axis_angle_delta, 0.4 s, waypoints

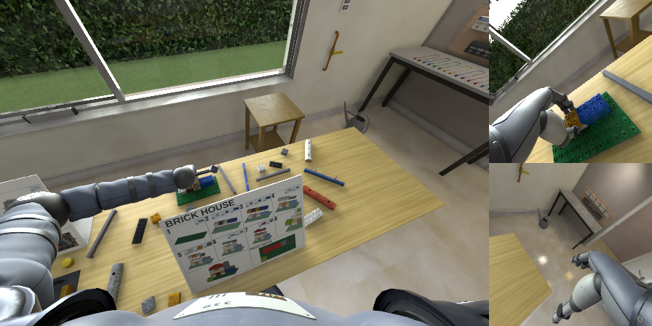R 474 -698 487, 0 0 -100, 69 -72 0, 96, tips 15 -12 123, 21 106 124, 4 106 125, -13 107 122, -28 104 102. L 533 220 44, 1 1 -100, -93 -36 -1, 25, tips 14 -26 124, 23 -66 125, 6 -66 125, -10 -43 56, -22 -42 51. Base. Head 0 52. Camera 123 -1 698, 62 0 -78, 0 -100 0

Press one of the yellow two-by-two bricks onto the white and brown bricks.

right position: 0.4 0.0 -0.1; rotation: 0.90 0.43 -0.01 0.5
left rotation: 0.03 0.97 -0.24 0.6; gripper: 2.2; thumb: 0.0 0.1 0.0; index: 0.0 -0.1 0.0; middle: 0.0 -0.1 0.0; ring: 0.0 0.0 0.0; little: 0.0 0.0 0.0
base: 0.0 0.0 -0.1
